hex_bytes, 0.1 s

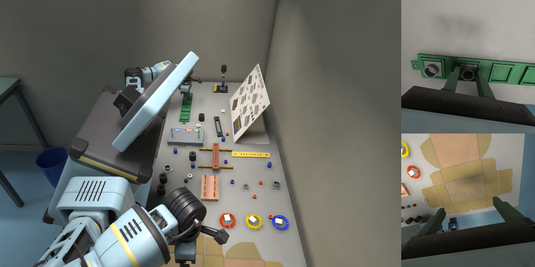R -34 706 333, 0 100 0, -4 0 -100, 110. L -90 955 1439, 0 100 0, -19 0 -98, 37. Base. Camera 983, 0 65 76, 100 0 0

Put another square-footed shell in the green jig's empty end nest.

8008008008008008000008018017C4800800800A93800800800
